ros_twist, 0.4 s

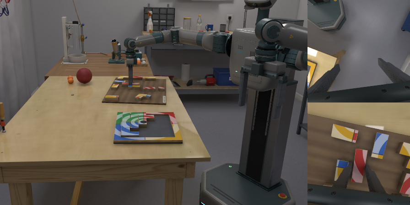R 385 -750 43, -1 0 -100, -57 -82 0, 44. L 603 425 259, 0 0 -100, 0 100 0, 128. Base. Camera 1484 1032 620, -56 -76 -33, -81 58 2

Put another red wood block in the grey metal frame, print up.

right_twist: {linear: {x: -0.001, y: 0.000, z: -0.012}, angular: {x: -0.01, y: -0.01, z: 0.00}}
right_gripper: {position: 0.026}
left_twist: {linear: {x: 0.000, y: 0.000, z: 0.000}, angular: {x: 0.00, y: 0.00, z: 0.00}}
left_gripper: {position: 0.128}
cmd_vel: {linear: {x: 0.000, y: 0.000}, angular: {z: 0.000}}
